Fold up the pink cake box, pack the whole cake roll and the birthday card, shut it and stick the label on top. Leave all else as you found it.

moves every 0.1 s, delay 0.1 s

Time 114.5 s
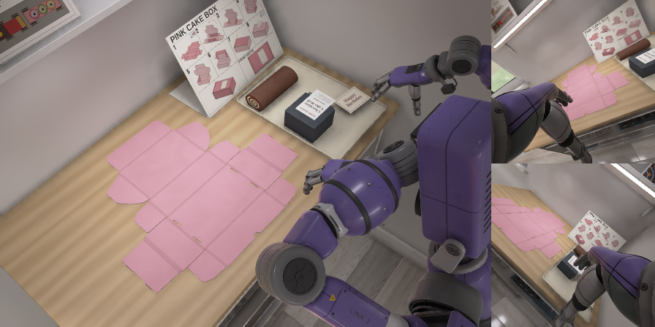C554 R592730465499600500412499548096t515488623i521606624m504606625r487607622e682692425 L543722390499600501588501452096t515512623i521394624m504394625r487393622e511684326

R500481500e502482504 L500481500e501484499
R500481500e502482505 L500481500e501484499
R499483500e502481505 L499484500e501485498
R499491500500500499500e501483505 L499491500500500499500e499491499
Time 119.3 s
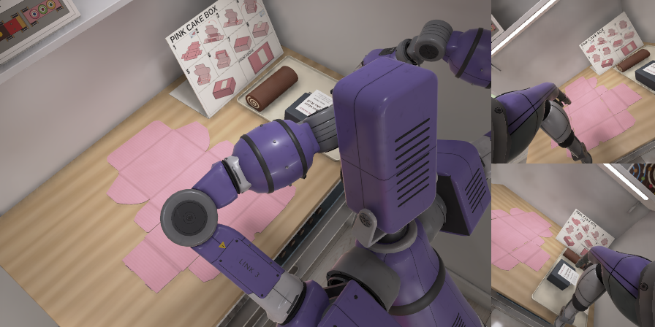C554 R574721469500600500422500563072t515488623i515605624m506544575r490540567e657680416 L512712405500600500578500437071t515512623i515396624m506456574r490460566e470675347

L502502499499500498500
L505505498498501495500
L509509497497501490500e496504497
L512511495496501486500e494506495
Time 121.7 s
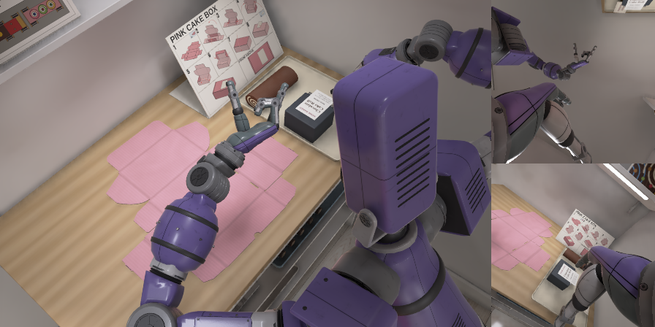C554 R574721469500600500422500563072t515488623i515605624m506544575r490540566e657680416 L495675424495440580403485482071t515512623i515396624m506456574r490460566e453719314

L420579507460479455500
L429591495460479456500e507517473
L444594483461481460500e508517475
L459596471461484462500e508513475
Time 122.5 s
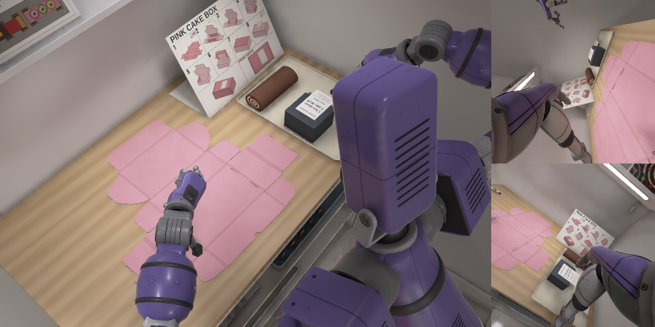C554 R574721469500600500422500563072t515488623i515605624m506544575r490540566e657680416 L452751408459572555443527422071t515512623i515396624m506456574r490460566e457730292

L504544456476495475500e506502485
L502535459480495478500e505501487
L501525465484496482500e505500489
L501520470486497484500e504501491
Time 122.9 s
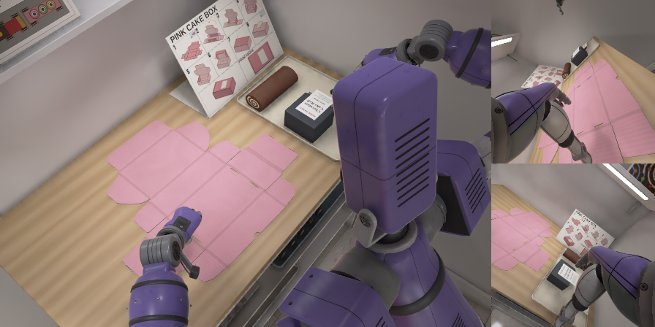C554 R574721469500600500422500563072t515488623i515605624m506544575r490540566e657681416 L455770389486596525458517411071t515512623i515396624m506456574r490460566e460731284

L502513476490498487500e503500494
L502509482493498491500e502501495
L501505488495499494500
L501503494497499496500
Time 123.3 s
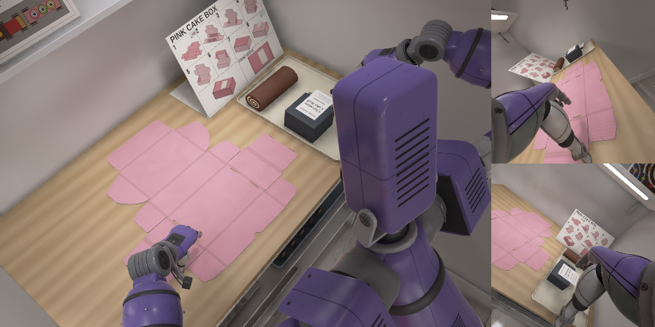C554 R574721469500600500422500563072t515488623i515605624m506544575r490540566e657680416 L456775379502599511463511408071t515512623i515396624m506456574r490460566e461731281

hold
L500500500
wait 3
L500500500
R499502499500499500500t500504501i500491502 Lt500496501i500504501
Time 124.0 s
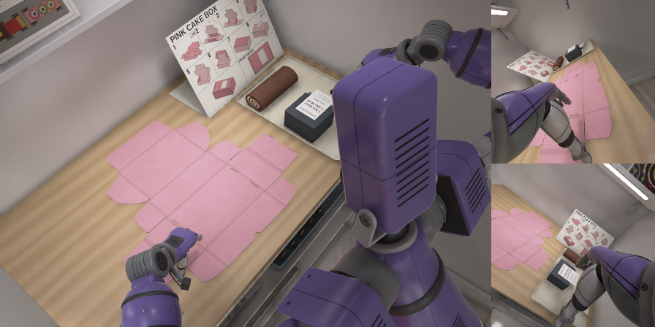C554 R574721469500600500422500563072t515488623i515605624m506544575r490540566e657681416 L456776378504599510464511407071t515512623i515396624m506456574r490460566e462731281

R494507498500496500500t500509502i500485502 L500502500t500491501i500509501
R488514496500493501500t500511501i500484497 L500503500t500489501i500512500
R482522493500490501500t500512500i500488493 L500505500t500488500i500507499
R478527491500487501500t500510496i500490485 L500506500t500489495
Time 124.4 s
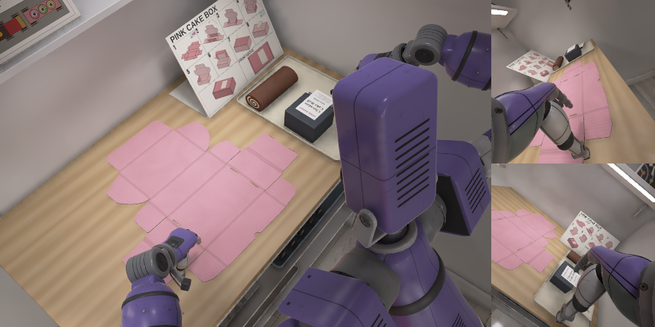C554 R571725468499600500418499558053t515498625i515588624m506544575r490540566e657682418 L456776378504599510464511407055t515502624i515409627m506456574r490460566e462732281

R476531490500485501500t500510491i501489486 L500507500t500488488i500505490
R476530490500485502500t500512483i501492490 L500506500t500488483i500511483
R476530490500485502500t501510486i501497496 L500506500t501491487i501511484
R476530490500486502500t500506494i500501499 L500506500t500495493i500504492
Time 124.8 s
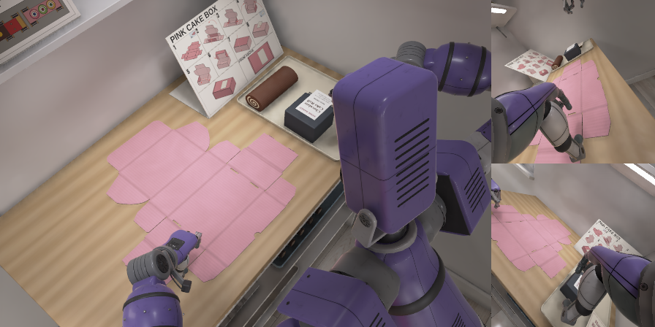C554 R561737464497600500408498539032t516513613i516576608m506544574r490540566e654686426 L456779378504599510464511407033t516486611i515420613m506456574r490460566e462732281

R476530490500486501500t500506500i501493498m500500498r500501498 L500506500t500497497i500503497
R476530490500486501500t500502498i500499500m501500500r500500499 L500506500t500497499i501503498m500500499r500500499
R476530490500485502500t500502498i500497499m500500499 L500506500t500499500i500499499m500501500
R476530490501485502500t500496499i500503501m500500501r500500501 L500507500i500501500m500501500
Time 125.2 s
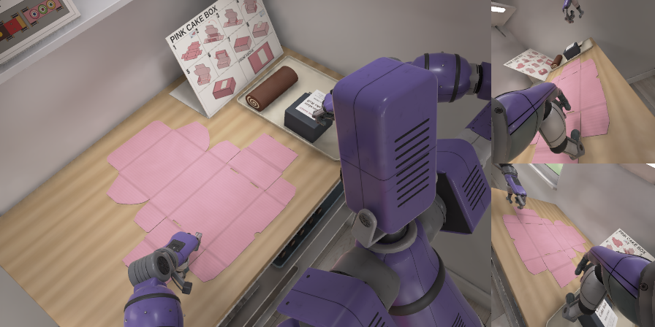C554 R551750460496600499402496518025t516519608i517573607m506544574r490540565e648693436 L456782378504599510464511408026t516482606i516425607m506456574r490460566e462733281

R477529491501486502500t500500499i500502500 L500506500m500500501
R476529491500486502500 L500506500500500501500r500500501
R475531490500485501500 L500506500m500499500
R476530490500485501500 L500506500
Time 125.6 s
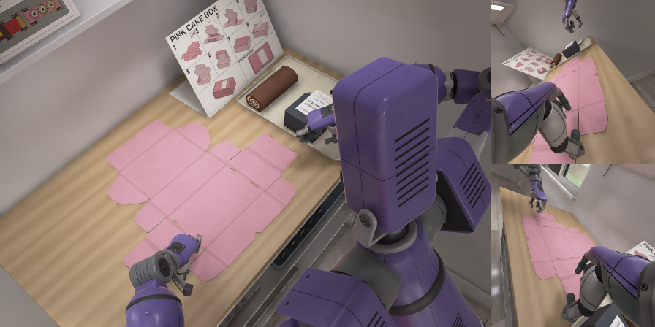C554 R540763456493600498400493497026t516518607i517575607m506544574r490540566e641703446 L456784378503599510463510407026t516482607i516425608m506457575r490460566e462734281

R476530490500485502500 L500506500
R476529490500486502500 L500506500
R476530490501486501500 L500506500
R476529491501486501500 L500506500
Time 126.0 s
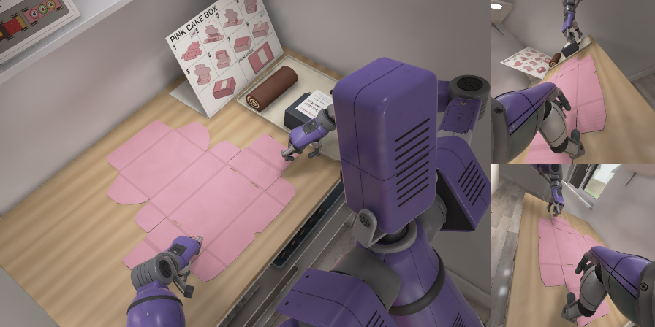C554 R530775452492600496403492476026t516519607i517575607m506544574r490540566e630716453 L456787378503599510463510408026t516482607i516425608m506456574r490460566e463735281

R476530490500485502500 L500507500
R477530491500486502500e472524506 L500508500
R483527493500490501500e477519503 L500510500500501500500
R488522495501494501500 L501512501
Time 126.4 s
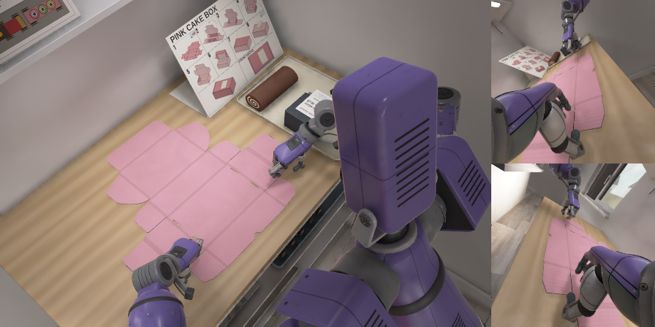C554 R520788448491599495411490456026t516519607i517575607m506544574r490540566e618728457 L456790378503599510463510408026t516482607i516425608m506456574r490460566e463736281

R494518496 L501512501500500500500
R498511499500499500500 L501509500
hold
R500501500 L500501500
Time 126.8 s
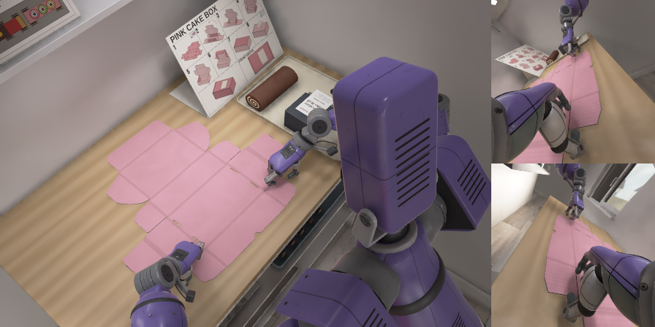C554 R518795447491599495413490453026t516519607i517575607m506544574r490540566e613733457 L457794378503599510463510408026t516482607i516425608m506456574r490460566e464738282

hold
hold
R500502500 L500502501
R500505501 L501505502
R500508502 L501509502
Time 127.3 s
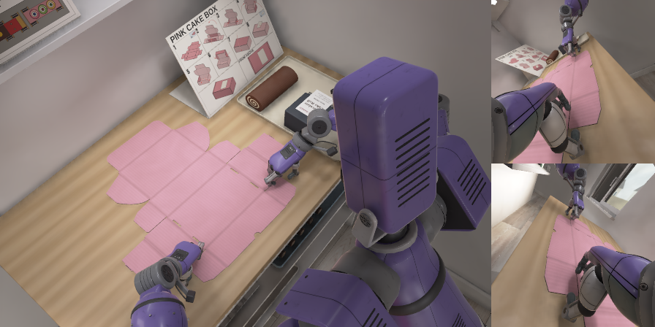C554 R518795447491599495413490453026t516519607i517575607m506544574r490540566e613733457 L457795378503599510463510408026t516482607i516425608m506456574r490460566e464739282

R500510502 L501510502
R500509502 L501509502
R501507501 L501507501
L501507501t500499500
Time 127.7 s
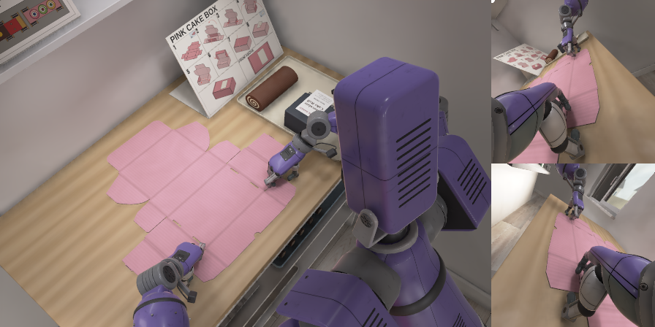C554 R518798447491599495412490453025t516519606i517575607m506544574r490540566e613735456 L457797379503599510463510408026t516482606i516425608m506456574r490460566e464740284

R500507501
Rt500498501
hold
R500506500 Lt501501501
R499505500t500497501 L501504502
R498503499 L502503503
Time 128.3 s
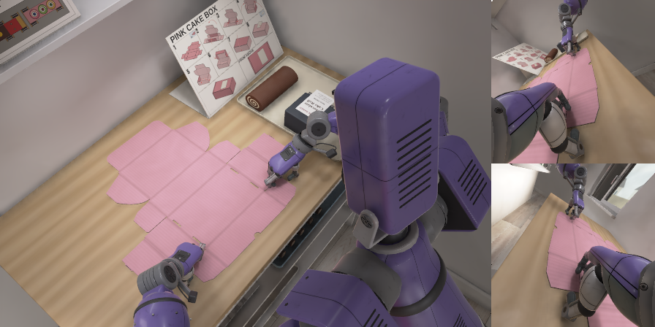C554 R518798447491600496412490453025t516520606i517575607m506544574r490540566e613735456 L457798379502600509463510408025t516481606i516425608m506456574r490460566e464740284

R497502497t500497501 L504502505
R496501495t500498501 L506500507
R495498494 L506497506
R496494495 L504493504
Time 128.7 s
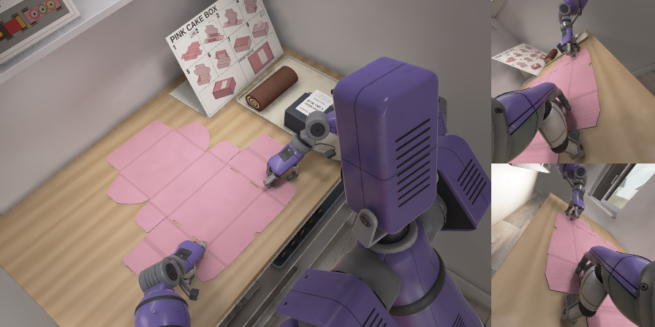C554 R517797447492600495412490453028t516517607i517575607m506544574r490540566e612735457 L458797380503600509463510408026t516482606i516425608m506456574r490460566e464741285

R497490495t501502500 L503489503t501499500
R497486496500500501500t500499500i500498500 L503486503i500503500
R497485495t501501500i500499500 L504485504t501496498i500502499r500500499
R497485495t501505499i500496499m500500498r500500498 L505485504t501493498i501504499m500500498r500500498
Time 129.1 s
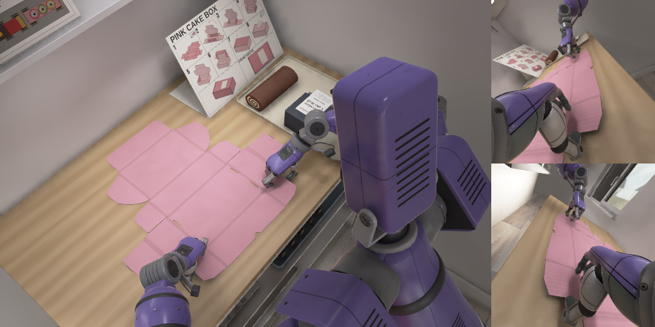C554 R516794445491600495413490452030t515514608i517575607m506544574r490540566e612734457 L459794381503600509463510408028t515484608i516425608m506456574r490460566e463740284

R496485494t502509498i501494498m500500497r500500497 L505485505t501490497i501506498m500500497r500500497
R496486493t502512498i501492498m500500497 L506486505t501488497i501507498m500500497r500500497
R495488492t501509498i500496499m500500497r500500497 L507488507t501492498i500502499m500500497r500500497
R493490491t502504500i500502501m500500497r500500497 L508490508t501496500i499497501m500500497r500500497
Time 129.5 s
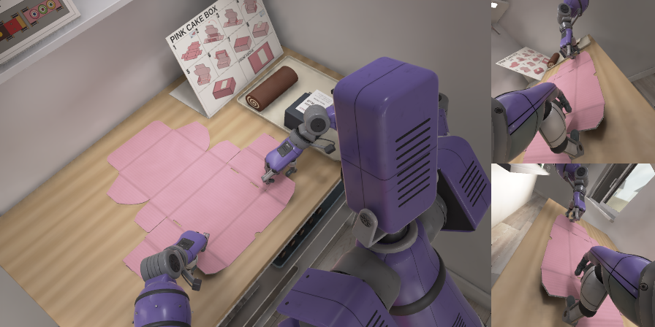C554 R515788444491599496413490452026t514515608i517569606m506544572r490541564e612732457 L461788382503599510463510408022t515481606i517432606m506456572r490460564e462738285

R492492490t502502500i499505501m500500497 L509493509i499496501m500500497r500500497e496497505
R492495489i499504501m500500497r500501498 L509495509r500499498
R492499489m500500499 L509498508
R492501489 L509501509t502496501i500503500
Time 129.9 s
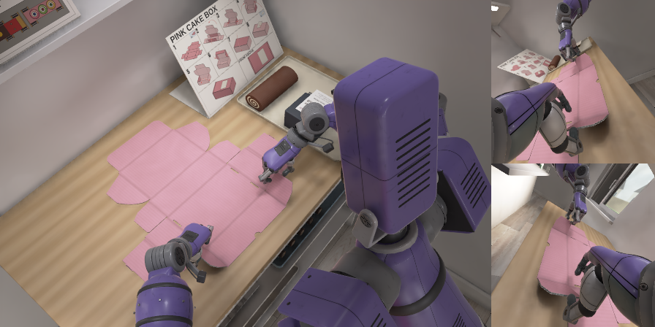C554 R513783441491600496412490453025t514517607i517571606m506544568r490541561e610732458 L464783385503599510463510408020t515477605i517429606m506456568r490459560e461736287

R493505489t502505499i500496500 L508504508t502496501i500504500m500500499
R494508489t502505499i501495499m500500499 L507507506t502496501i501505499m500500498r500499499
R495511491t502505499i501495499m500500498r500500499 L506509505t502496502i501504499m500500498r500499498
R496512493t503505500i501495499 L505510504t502496502i501505499m500500498
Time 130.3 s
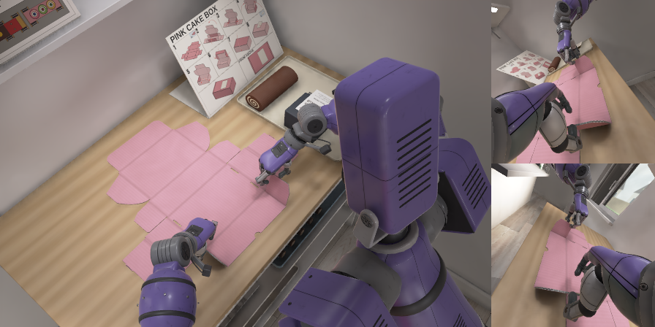C554 R510781438491600496413490453019t514522605i517569606m506544568r490542560e608733458 L466782388503599510463510408013t515473602i517433606m506456567r490459560e461737289

R498514495t502505501i500495499r500501498 L504511502t502497503i500504499
R499514496t502504502i500495499m500500499 Lt502499504i501505499m500499499
Rt501502504i501494499m500501499 L501510499t501500505i500505499m500499499r499500499
R501511499t501500505i501494499m500501498r500500499 L501509499t501500506i501505499m500499498r499499499
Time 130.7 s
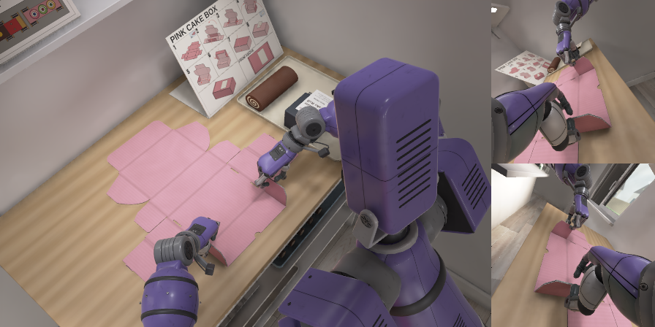C554 R509782436491599495413490453005t517533599i518563605m506544566r490542558e607734458 L468782389503599510463511408001t517463598i518438605m506456565r490458558e461738290

Rt501502502i501494499 Lt501501507i501505500r500499498
R500500500t501506499i501494499m500500498r499501498 Lt501496501i501505499
Rt501507498i501495499 Lt501494499i501505500r500500499
Rt501507499i501495500 Lt500493498i500505499
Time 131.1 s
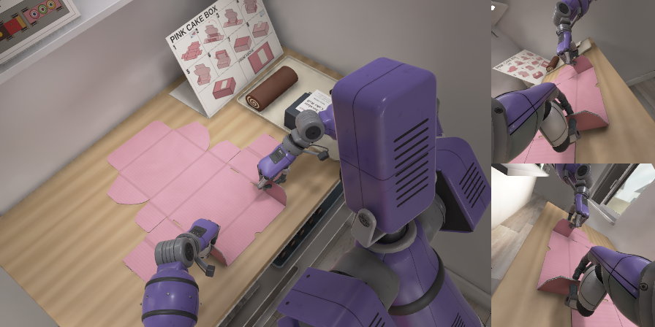C554 R510785436491599495413490453001t518534604i519555604m506545564r490543557e607735458 L468785389503599510463510408000t518463604i519445604m506455563r490457556e461739289

Rt500506498i500496500 Lt500495498i500504499m500500499
Rt500505499i500496500 Lt500494497i500505498
R500501499t501506497i501495498 L500501500t501493497i501506498
R501501496500499500500 L502501496500499500500
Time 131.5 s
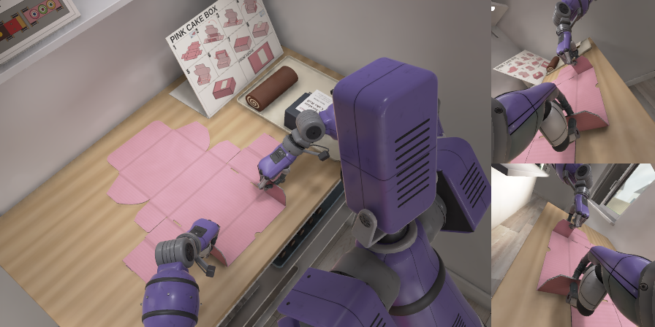C554 R510785435491599495413490453000t517537605i519554605m506545563r489543556e607734458 L468784389503599510463510408000t518462605i519445606m506455563r490457556e461738289

R503501492t501508497i501493497 L505501491t501492496i501507497
R507501485500498500500e503496500 L510501483500498500500t502492496
R508501481500498500500t501506498i500495498 L513501478500497500500t502494497i501506497
R507501484500498500500t501502499i501498499 L512501481t501498499i501502499
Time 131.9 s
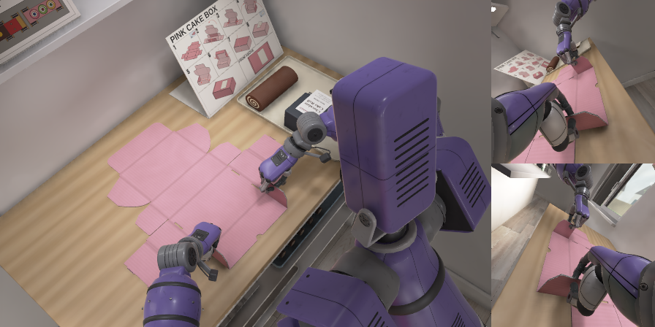C554 R511785432491599495413489451000t516537605i519553606m506545563r489543556e608734458 L470784385503599510464510407000t517461605i519445607m506455562r490457556e462737285

R503500489t501499499i501500499 L508500489t500501500i500499500
R500499494t501498500i501501499 L504499497499499500500t500502500i500498500
R497498496t501501499i501500499 L503498502t500501500i499500500
R496498497t501500500i500501500 L503497505i499499500
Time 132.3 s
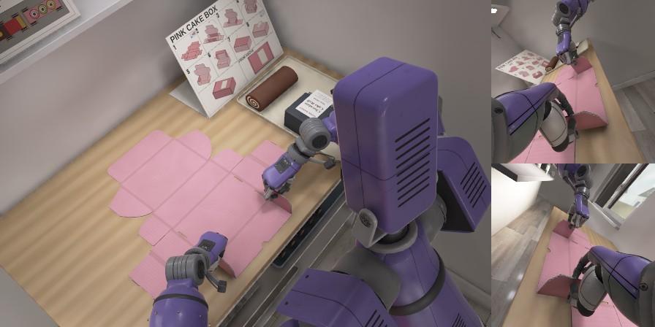C554 R513785427491599495414489449000t517536605i520553606m506545563r489543556e609734458 L474784380503599510467510406000t516462605i519445607m506455562r490457556e464735279

R495497496t500497501i500504500 L503497505t500504501i499496500
R495497495t500492500i499510501m500499504r500498503 L503498506t501509501i499492501m500501505r500502504
R494498495t500496501i499505501m500499505r500498505 L504498507t501504501i499497501m500501506r500501505
R494499494t500492500i498507501m500500506r501498506 L504499507t502508501i499494500m500500506r500502506
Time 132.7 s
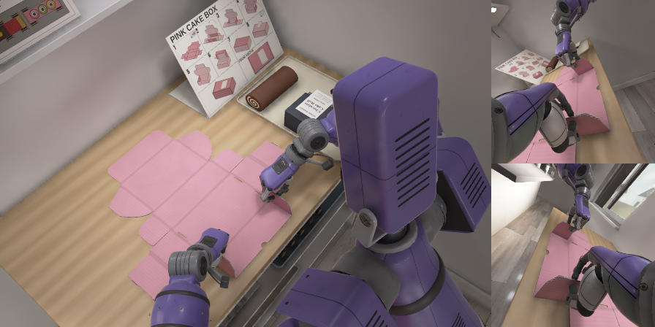C554 R511783425491599495414489449004t517532606i520558606m506544564r489543556e607734458 L475783382503600510467510406005t516467606i518440607m506455563r490457556e463736281

R494500494t500489501i498509501m500500506r501499505 L505500507t501510499i499492500m500500506r500501505
R493501493t500488501i498509501m500500505r500499505 L505501508t501511499m500500502r500501505
R493503493t500493500i499504501m500500504 L506502509t501505499i500497500m500501504
R493504493t499492498i499506500m500500503 L505504509t501507498i500495500m500501503
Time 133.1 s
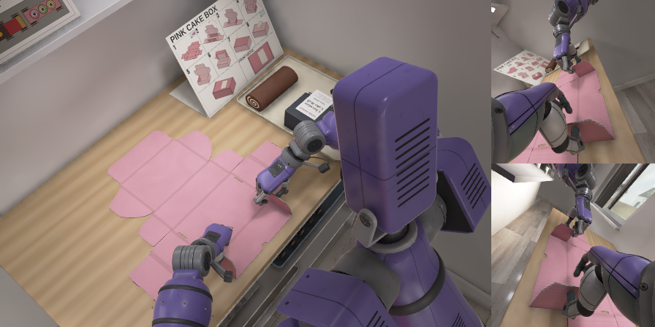C554 R508783423491599495414489449021t517520607i518568607m506544571r490541563e604736458 L477783385503600509467510406020t517479606i517432607m506456571r490460564e462737285

R493504493t498493498i499506500r500500501 L505504508t499507499i499494500
R493505493 L505505507t498507499
R494507494 L505506507
R495510494t500498497 L505510507
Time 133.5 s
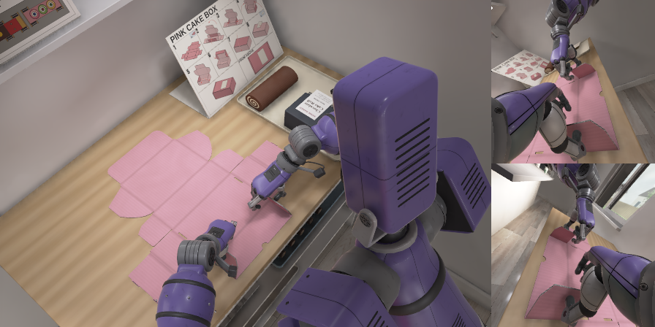C554 R505785420491599495414489449031t515514607i517575608m506544574r490540565e600739458 L479785388503600509467510406028t517485607i516426608m506457574r490460565e462740288

R495513494t501499497 L505513507t500501497
R495515494t501500497 L504516507
R495517495t501500497 L504518506t500500497
R495517495 L503518505t500500498m500500501
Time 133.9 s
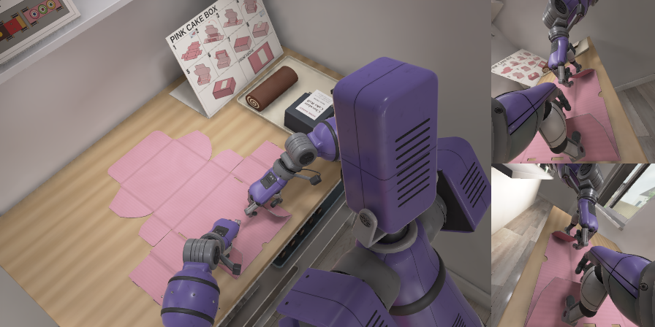C554 R503790417491599495414490449030t516515607i517575608m506544574r490540566e597742456 L481789391503600509467510406029t516484607i516425608m506457574r490460565e463743291

R496516495t500499497 L504515504t500500498
R497511496 L503511503501500500500
R498505498 L502506502
R500499499 L500497501t501501499
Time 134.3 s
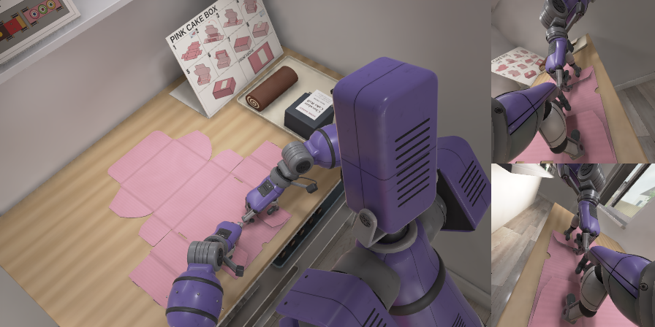C554 R501795416491599495414490449027t516517606i517575608m506544574r490540566e595745455 L483795393503599510467510406026t516482606i516425608m506457575r490460565e464746293

R500491501 L499489500t501501499
R501477504 L496477498
R502467507 L494467497
R498462513 L486462499e490480500
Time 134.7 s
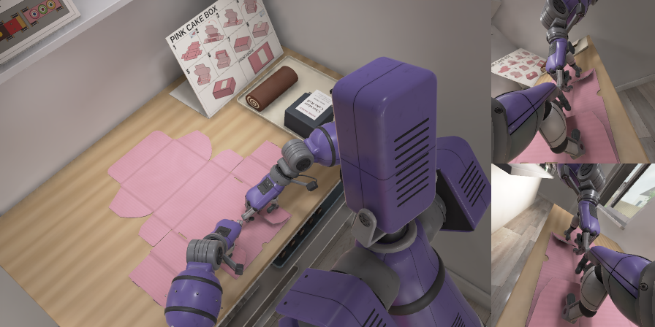C554 R501791416491599495414490449027t516517606i517575608m506544574r490540566e596743456 L482791393503599510467510406026t517482606i516425608m506457575r490460565e463745292

R493464522t500499500e496480509 L477464502t499500500
R488474533 L465474504
R485485541t500501500 L457485506
R483495545 L452495507
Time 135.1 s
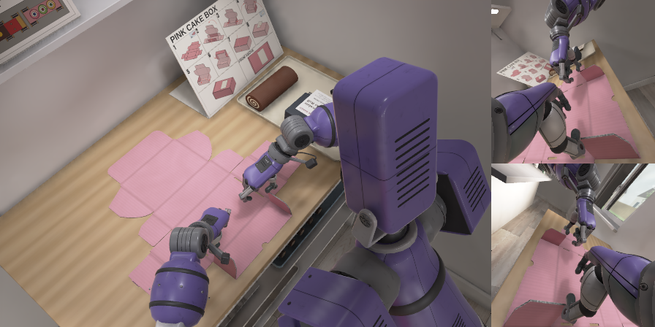C554 R499777425491599495414489450027t516517606i517575608m506544574r490540566e595736459 L473777393503599510467511406026t517482606i516425608m506457575r490460565e460737293

R482499548 L449499507
R482503550 L447503507
R482506548 L449506508
R481513547 L451513509
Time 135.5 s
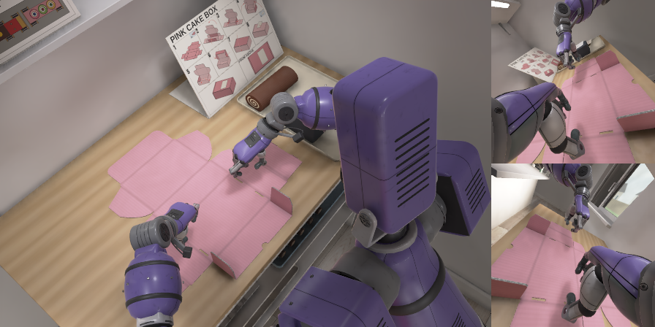C554 R492776445491599494414489449026t516518606i517575608m506544574r490540566e589735459 L452776396503599510467511406026t516482606i516425608m506457575r490460565e458737299

R481520544 L453520509
R481525543 L454525509
R482527541 L456527509
R485527532 L465526508
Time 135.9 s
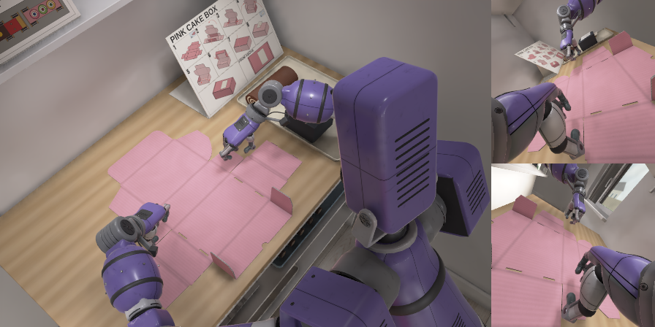C554 R484783464491599494415489449026t516518606i517575608m506544574r490540566e577738457 L432783400504599510466511406026t516482606i516425608m506457575r490460565e458738312

R489524523501500500500 L475525506
R494518511 L488518503
R497513503 L496513501
L500507500
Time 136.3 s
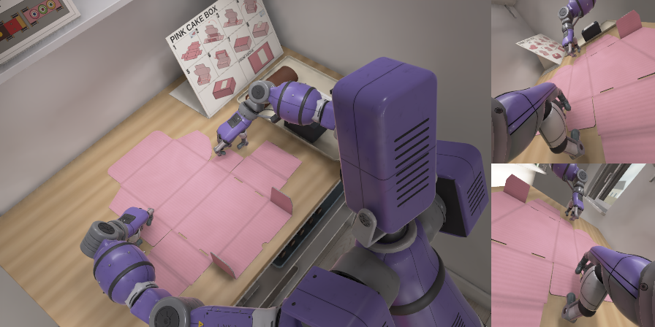C554 R480793474491599494415489449026t516518606i517575608m506544574r490540566e564739453 L421793403504599510466511406026t516482606i516425608m506457575r490460565e459739325

R500503500
hold
hold
R500503500 L501502501
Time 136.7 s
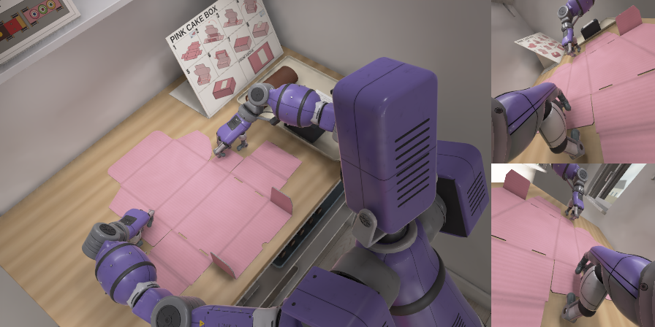C554 R479795474491599494415489449026t516518606i517575608m506544574r490540566e563739452 L421794403503599510467511406026t516482606i516425608m506457575r490460565e460740325

R501506500 L502505502
R500508499 L503508504
R499508499 L504508505
R497505497 L505505506
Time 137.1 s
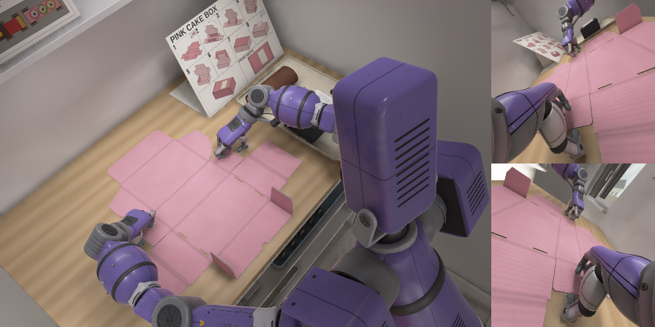C554 R479797474491599495415489449026t516518606i517575608m506544574r490540566e563740452 L422796404503599510467510406026t516482606i516425608m506457575r490460565e460740326

R496500495 L505501506
R496496494 L504496505
R497491495t501501500e503495504 L503491504t501499500e497494497
R496485495 L504485505
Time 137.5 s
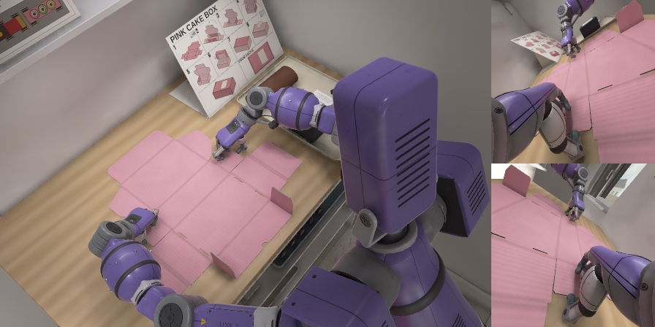C554 R479797473491599495414490449028t515517607i517575608m506544574r490540566e562740452 L423797405503599510467510406027t515483607i516425608m506457575r490460565e461741327

R494481494t502503499 L505481507t502497499
R491479490t502503498 L509479510
R488476485t503504498 L512476515t502496498
R485478481 L515478519t503495498
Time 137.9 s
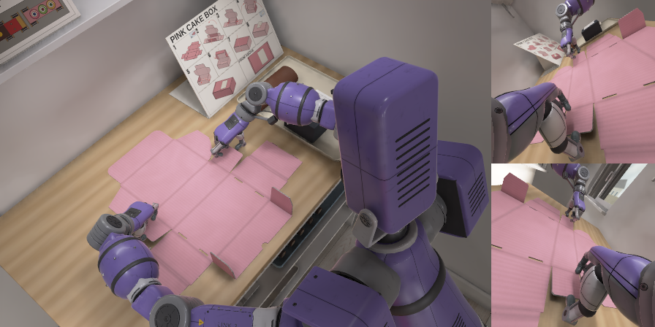C554 R477790472491599495414490449029t515515608i517575608m506544574r490540566e564737453 L424790407502599510467510406028t515484608i516425608m506457575r490460565e459738325

R483483478t503505498 L518484522
R480490476t503504498 L520490524t502496499
R480497476t503503499 L519497524t502497499
R481505476 L518505524t502499500
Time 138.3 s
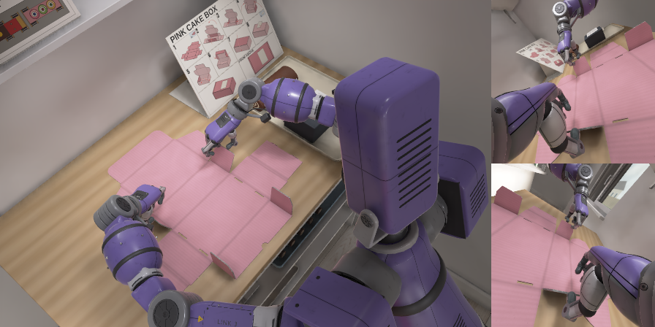C554 R471781464491599495415490449024t516521605i517575608m506544574r490540566e562735454 L431781414502599510467510406024t517480605i516425608m506457575r490460565e458735327

R482512478t502499501 L517512522t501500501
R485520481t501497502e490506493 L515520518t500503502
R488520485t500498501 L512521515t499502501
R492521489t499498501 L509521511t499502501
